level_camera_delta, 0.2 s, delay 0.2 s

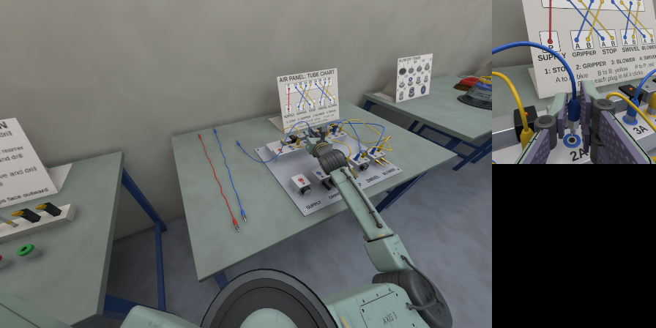R 296 430 648, 1 17 98, 100 -3 0, 12. Base. Camera 1354, 0 69 72, 100 0 0

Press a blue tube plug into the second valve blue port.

R499511500500500500488 B500500500
